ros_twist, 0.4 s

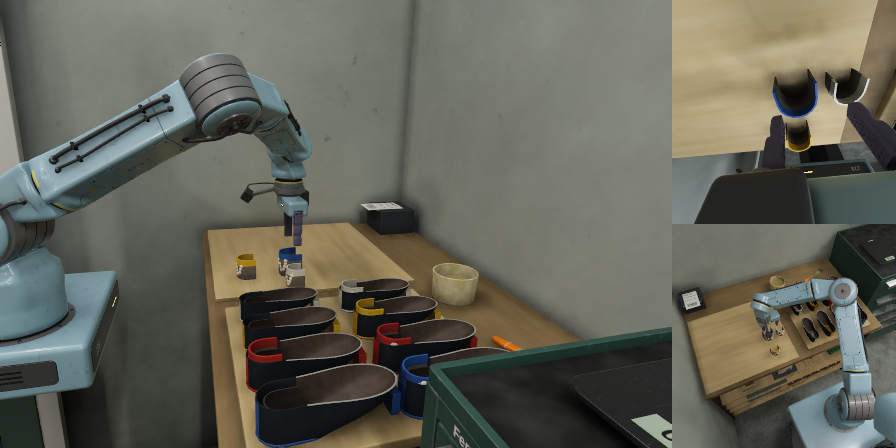R 555 167 104, 0 -1 -100, 8 -100 1, 63. Camera 357 -820 416, 29 92 -28, 96 -29 3

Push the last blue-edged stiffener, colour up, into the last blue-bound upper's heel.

twist: {linear: {x: 0.011, y: 0.035, z: -0.005}, angular: {x: 0.00, y: 0.00, z: 0.00}}
gripper: {position: 0.063}
